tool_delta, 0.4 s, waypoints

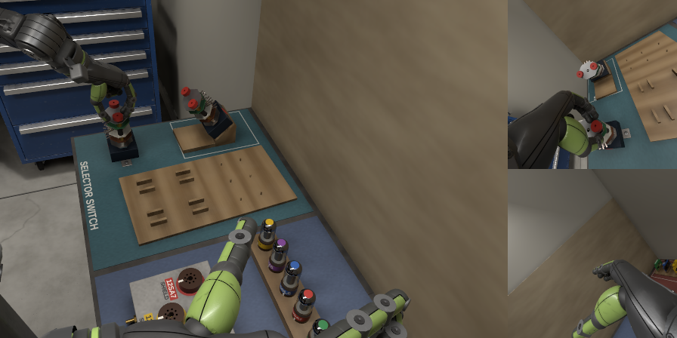R 63 247 161, 56 14 82, 83 -6 -55, 96, tips 15 -12 123, 21 106 124, 4 106 125, -13 107 122, -28 104 102. L -257 553 732, -1 100 0, -76 -1 -65, 28, tips 15 -25 124, 24 -68 125, 6 -68 126, -10 -40 66, -22 -39 60. Base. Camera 684, 6 69 72, 100 -9 0

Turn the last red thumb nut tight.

R500501500501500500500 L501498502500500409499t500499500i500500500m500500500r500500499l500500500 B500500500
